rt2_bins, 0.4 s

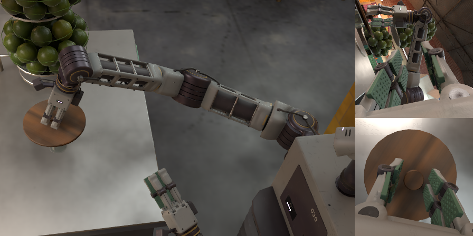R 769 -368 158, 32 -11 -94, -34 -94 -1, 47. L 509 -114 164, 42 -79 45, -14 43 89, 36. Camera 683 498 1190, -20 -61 -77, -98 18 11

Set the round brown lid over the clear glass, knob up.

0 128 128 133 128 128 128 131 128 128 128 128 128 128 174
